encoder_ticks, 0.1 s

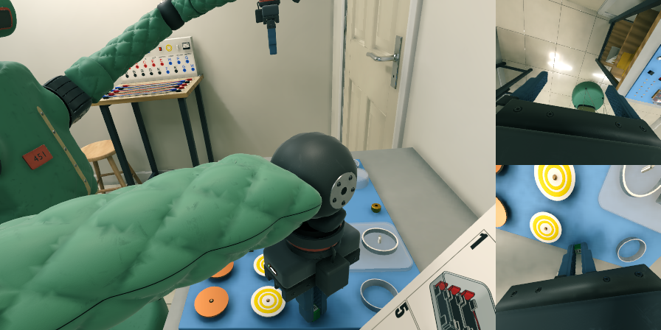R joints 114 60 -115 101 -80 84 -84, 774 -424 29, 0 0 -100, 86 52 0, 12. L joints 127 52 -109 97 113 -98 43, 762 338 259, 0 0 -100, 0 -100 0, 110. Torso joints 451. Base. Camera 738 -693 402, -9 87 -48, 99 4 -11
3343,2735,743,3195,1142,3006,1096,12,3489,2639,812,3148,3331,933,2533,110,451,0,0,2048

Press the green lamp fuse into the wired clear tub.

3347,2735,745,3196,1145,3010,1109,0,3489,2639,812,3148,3331,933,2533,110,451,0,0,2048
